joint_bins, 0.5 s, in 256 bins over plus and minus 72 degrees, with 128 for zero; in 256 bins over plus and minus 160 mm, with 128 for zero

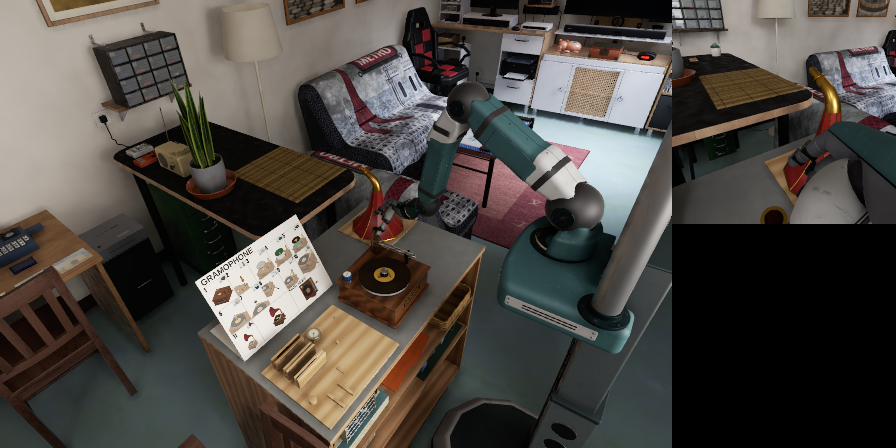R joints 10 54 117 -44 56, 630 -67 229, 52 41 -75, 62 -78 0, 72, tips 15 -12 123, 15 106 123, 6 44 74. Torso joints 925. Base. Camera -7 891 1107, 52 -60 -60, -79 -61 -7

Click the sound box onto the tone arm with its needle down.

120 128 127 132 119 177 128 131 129 128 124 129 128 128 128 128 128 128 128
